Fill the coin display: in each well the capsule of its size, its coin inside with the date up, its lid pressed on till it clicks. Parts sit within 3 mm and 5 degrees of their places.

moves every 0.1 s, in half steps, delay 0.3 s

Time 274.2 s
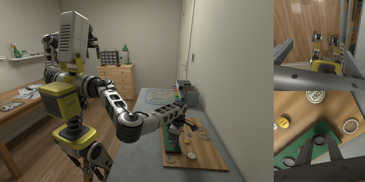C523 R546634388500600500449500414031e490569344 L408536526500600500588500453110e342502505

R486524508
R487518507
R491512504
R493508505
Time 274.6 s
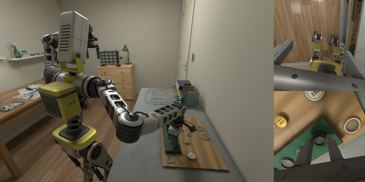C523 R545637389500600500449500414031e490569344 L408536526500600500588500453110e342502505

R495504503
R495502503
hold
R498502501500500500510
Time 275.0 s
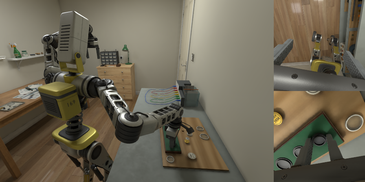C523 R543639390500600500449500414031e490569344 L408536526500600500588500453110e342502505

R500502500498500501509
hold
R500500500
hold
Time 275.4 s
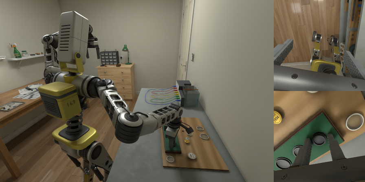C523 R542639391500600500449500414041e489569344 L408536526500600500588500453110e342502505

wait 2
R502484499501500502500
R507468495503500505507e496502498
R523460481505500507500e505504504
R546464465506500508500e516500508
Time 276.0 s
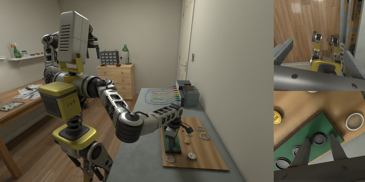C523 R542639391500600499449499414040e490569344 L408536526500600500588500453110e342502505

R562478453507500510500e528498515
R567494450507500510500e541498523
R564512449505500511500e544500527
R558524454504500509500e547500531
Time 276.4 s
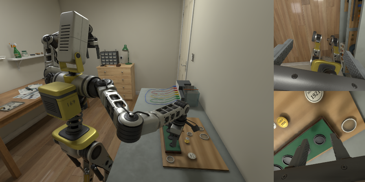C523 R547632387495600502449500414047e491569344 L408536526500600500588500453110e342502505

R540532469504500509500e541504530
R521534485506500508500
R508522494
hold
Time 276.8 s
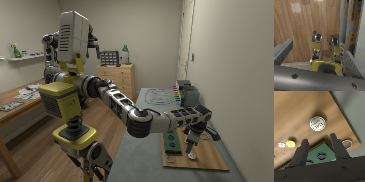C523 R561633376487599507449500414047e500569350 L408536526500600500588500453110e342502505

hold
R500512500
R498524501
R498524501
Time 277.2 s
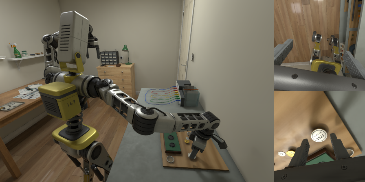C523 R564638374483598510449500414047e504570353 L408536526500600500588500453110e342502505

R500516500
hold
R500502500
R500502500
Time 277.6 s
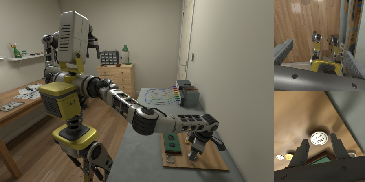C523 R563642374483598510449500414047e504570353 L408536526500600500588500453110e342502505

R500502500501500502479
R500500500
hold
hold
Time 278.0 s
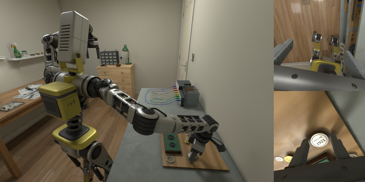C523 R563643374484598510449500414047e504571354 L408536526500600500588500453110e342502505

hold
hold
R500482500499500498500
R500462503
R495446521498500497500e490492490
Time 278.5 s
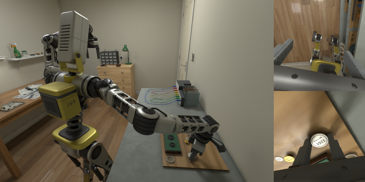C523 R563643374483598511449500414036e505571354 L408536526500600500588500453110e342502505

R491442543497500495500e491494491
R487460568497500495500e499496498
R484482585497500495500e510496507
R483494593495500493500e517496513
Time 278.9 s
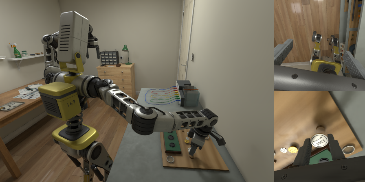C523 R563634377485598509449500414036e503569352 L408537526500600500588500453110e342502505

R483498593497500495500e519496516
R483500593498500494500e525494521
R484500595498500494500e530494528
R481500594497500495500
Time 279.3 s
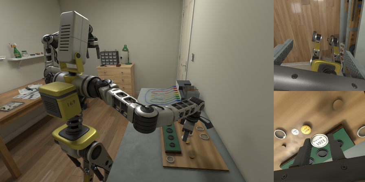C523 R560630395490599505449499414036e504568353 L408536526500600500588500453110e342502505

R484500595498500494500
R482502592495500493500
R484502588495500493500
R487508568498500494500
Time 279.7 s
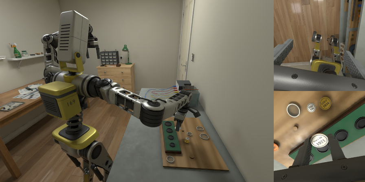C523 R556630416494600503449500414036e511566359 L408536525500600500588500453110e342501505

R493512545498500494500
R495508521
R497502507
hold
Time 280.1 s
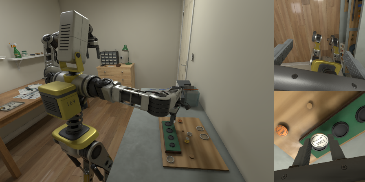C523 R553632433499600500449500414036e520563371 L408537526500600500588500453110e342501505

hold
hold
R490512507
R478524513
R478526513
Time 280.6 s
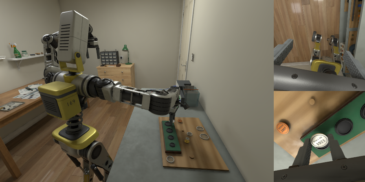C523 R553632434500600500449500414036e520563371 L408536526500600500588500453110e342501505

R484520509
R491512504
R494506502
R495504503
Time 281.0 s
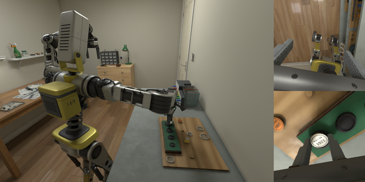C523 R549637436500600500449500414036e521562372 L408536526500600500588500453110e342501505

R495502503
hold
R498500501500500500510
R500500500
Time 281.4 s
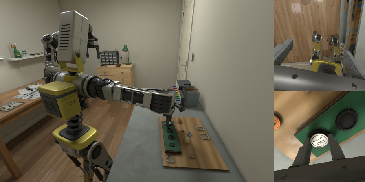C523 R547638437500600500449500414036e521562373 L408536526500600500588500453110e342501505

hold
hold
hold
hold
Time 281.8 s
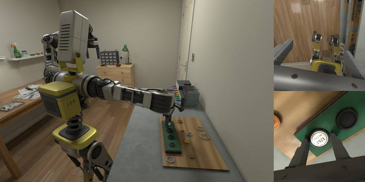C523 R547638437500600500449500414046e521562373 L408536526500600500588500453110e342501505

R501484502501500502495
R507470503503500505500
R529466513506500508500
R553470526505500511500
R570482536507500513500
R576496537507500513500
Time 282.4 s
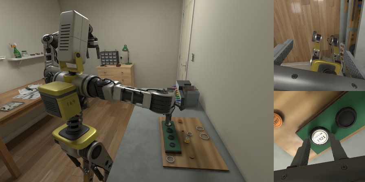C523 R548635437498600501449500414041e521562373 L408536526500600500588500453110e342501505

R572514535508500511500
R564526531507500510500
R544532520507500510500
R523532511507500510500
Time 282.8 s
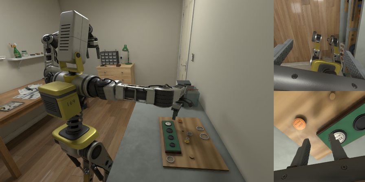C523 R561631444489599506449499414041e526560384 L408536526500600500588500453110e342501505

R508520501505500507500
hold
hold
hold
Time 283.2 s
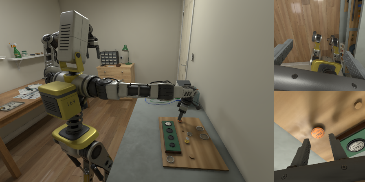C523 R571637449481597511449500414041e530561397 L408536526500600500588500453110e342501505

hold
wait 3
R500514500
R500526500
R500524500
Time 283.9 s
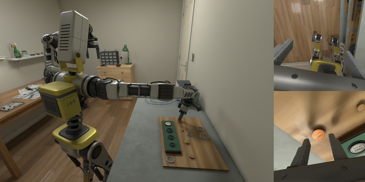C523 R571638449480597512449500414041e530562398 L408536526500600500588500453110e342501505

R500516500
hold
R500502500
R500500500500500500479
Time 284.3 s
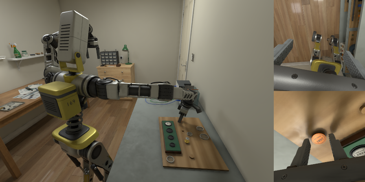C523 R571642449480597512449500414041e530563399 L408536526500600500588500453110e342501505

hold
hold
hold
hold
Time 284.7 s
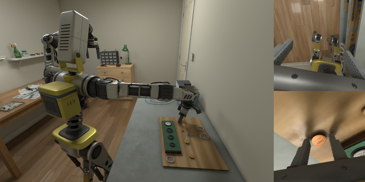C523 R571643449480597512449500414037e530563399 L408536526500600500588500453110e342501505

hold
R500484500
R498466497499500498500
R491448484497500495500
R478442466494500492500
R464458447493500490500
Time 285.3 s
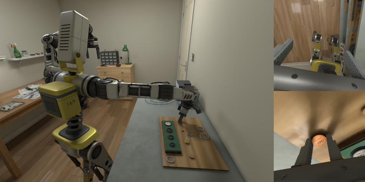C523 R571642449480597512449500414030e530563399 L408536526500600500588500453110e342501505

R456480431493500490500
R451494424493500490500e455518407
R448498424495500489500e450524410
R449502426494500492500e446528418
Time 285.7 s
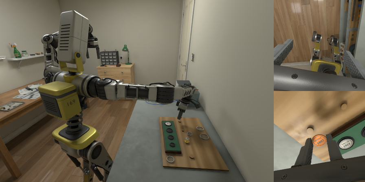C523 R567631442486599508449500414030e527560386 L408536526500600500588500453110e342501505

R453504431494500492500
R463510445493500490500
R474512464493500490500
R488508484
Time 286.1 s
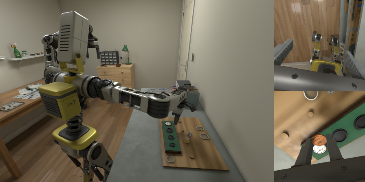C523 R556630426494600504449500414030e517565366 L408536526500600500588500453110e342502505

R497502495
R500500500
hold
R498502501
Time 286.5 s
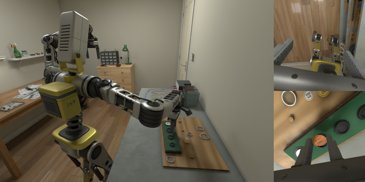C523 R550632417500600500449500414030e510567358 L408536526500600500588500453110e342502505

R492514506
R485524510
R483526510
R486520508
R489512505
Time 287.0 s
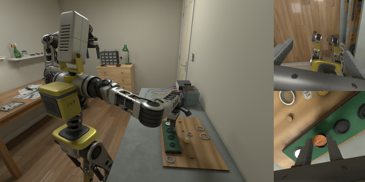C523 R549634418500600500449500414030e510566358 L408536526500600500588500453110e342502505

R493506505
R495502503
R497502502
hold
